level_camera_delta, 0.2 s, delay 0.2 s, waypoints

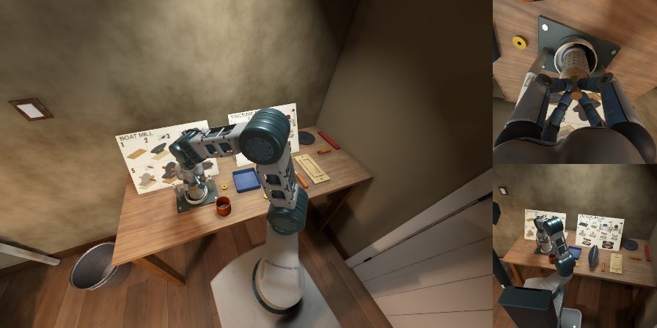R -246 585 466, -19 95 25, -97 -22 9, 17, tips 0 -17 157, 19 0 157, 0 19 157, -17 0 157. Base. Camera 716, 0 72 70, 100 0 0

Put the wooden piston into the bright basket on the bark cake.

R500510500498500499485t500505498i490501495m501489495r508501497 B500500500
